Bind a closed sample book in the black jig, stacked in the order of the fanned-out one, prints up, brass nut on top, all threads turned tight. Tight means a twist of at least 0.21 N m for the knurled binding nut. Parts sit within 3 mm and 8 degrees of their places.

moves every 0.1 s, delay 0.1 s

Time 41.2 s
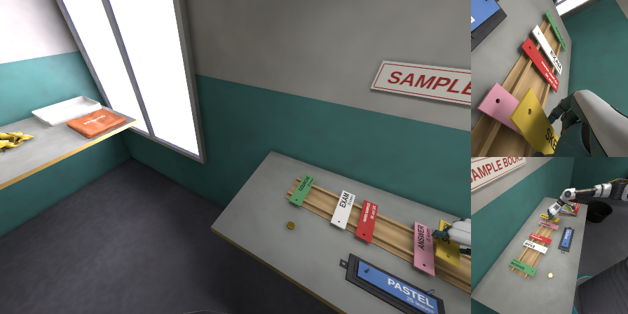C540 R656642316532590529434499575029t515515624i515574625m506544563r490541557l478541551e619577218

R466498537496520506500
R466497533497520505500
R467497526498520504500
R467498518499521503500
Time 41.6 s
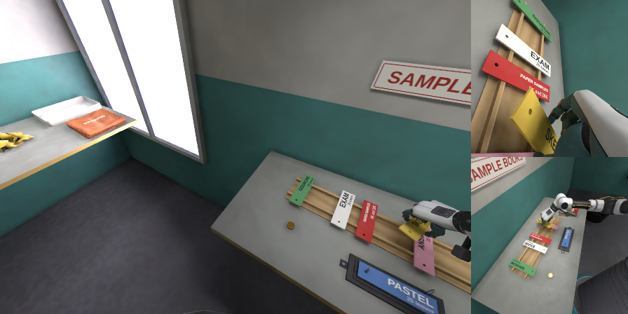C540 R643641330530594516456499590030t515515624i515574625m506545563r490543556l478542551e610598228

R468499509500521502500
R469498500500521500500
R471499491500520498500
R473498484500520496500
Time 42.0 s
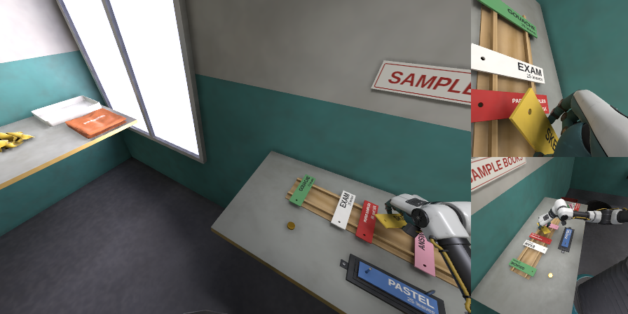C540 R630641334530595506483499599030t515515624i515574625m506545563r490543556l478542551e600611232

R475499476500520495500
R476499468500520493500
R478499462499519492500
R479499458498519491500
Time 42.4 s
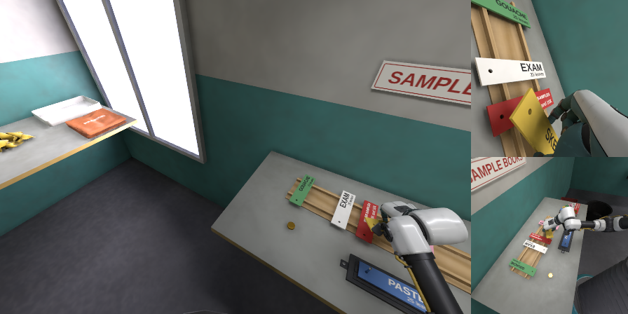C540 R621641325536593498510498599030t515515624i515574625m506545563r490543556l478542551e591620227

R480499456497518491500
R480500455496518491500
R481500456496518491500
R483500460496517492500
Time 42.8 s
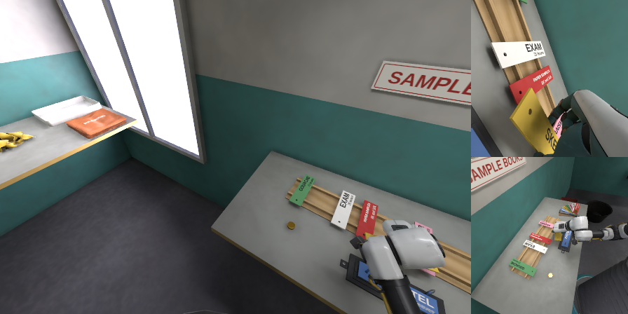C540 R613641308544588485535498594030t515515624i515574625m506545563r490543556l478542551e577628219

R486503467496514493500
R490510477496509495500
R494513486497506497500
R497508495
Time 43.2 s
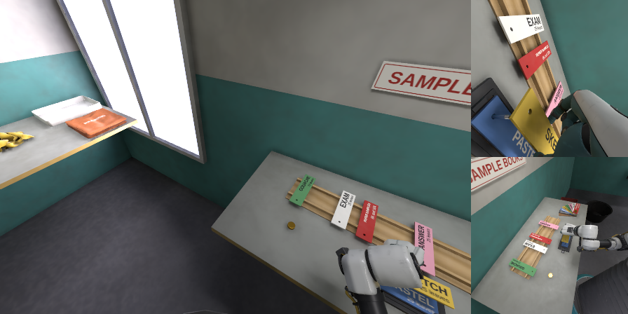C540 R608643294548583473552498585030t515515624i515574625m506545563r490543556l478542551e562633215

hold
hold
hold
hold
hold
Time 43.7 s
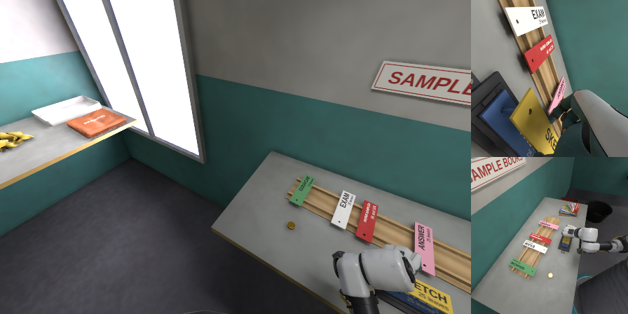C540 R608645292548582470554498584030t515515624i515574625m506545563r490543556l478542551e559634214

R499499501
R500500502
hold
hold
hold
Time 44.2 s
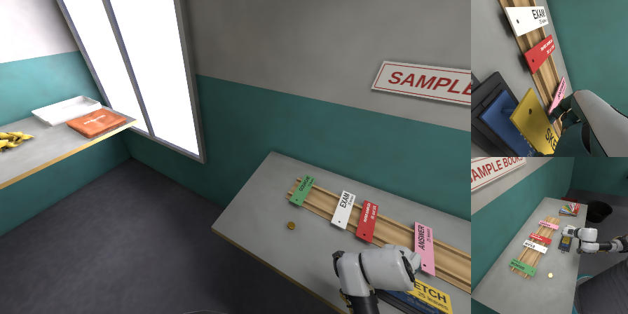C540 R608646293548582470554498584030t515515624i515574625m506545563r490543556l478542551e560634214

hold
R499499500
R499501500499500500500
R499502500
R498502501
R498503501
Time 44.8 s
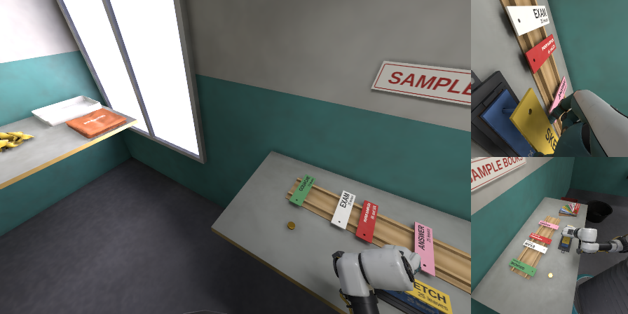C540 R608646293548582470554499584030t515515624i515574625m506545563r490543556l478542551e560634214

R499504501
R499505500
R499505500
R499504500
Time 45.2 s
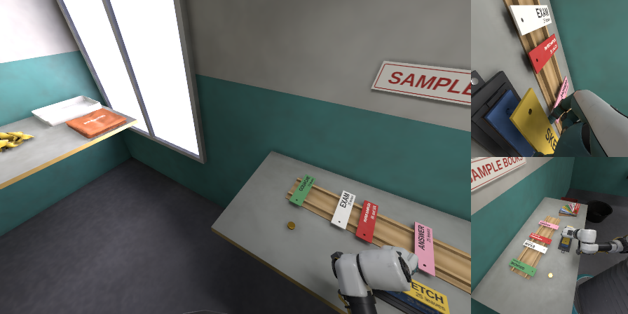C540 R608648293548582470554499584030t515515624i515574625m506545563r490543556l478542551e559634214

R499504501500500499500
R499504501
R499505500
R499505500
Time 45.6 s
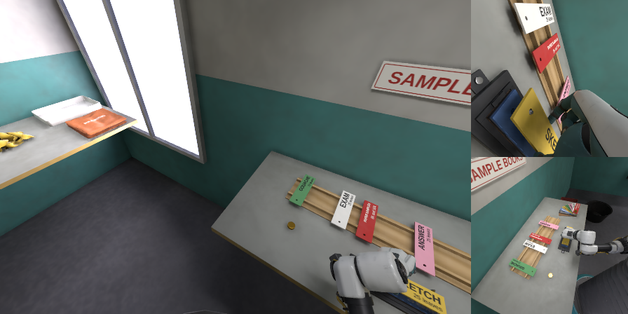C540 R608650293549582470554499584030t515515624i515574625m506545563r490543556l478542551e558634213

R499505501
R499504501
R499504501
R499504500
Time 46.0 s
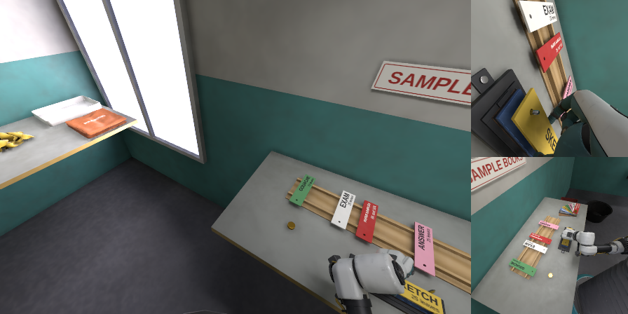C540 R608653293549582470554499584030t515515624i515574625m506545563r490543556l478542551e557634213

R499504500
R499505500
R499505501
hold
